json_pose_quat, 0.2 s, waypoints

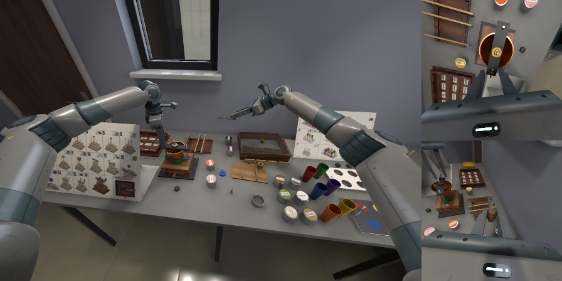R 854 -51 270, 32 75 -57, 92 -39 0, 27. L 673 305 192, 0 0 -100, -93 -36 0, 40. Base. Camera 144 10 639, 78 8 -62, 10 -100 0
{"right": {"position": [0.854, -0.051, 0.270], "rotation": [0.255, -0.738, -0.492, -0.385], "gripper": 0.027}, "left": {"position": [0.673, 0.305, 0.192], "rotation": [0.001, 0.824, -0.567, -0.001], "gripper": 0.040}, "base": [0.000, 0.000, 0.000]}

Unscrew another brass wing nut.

{"right": {"gripper": 0.000}, "left": {"position": [0.673, 0.305, 0.184], "rotation": [0.001, 0.824, -0.567, 0.000]}}
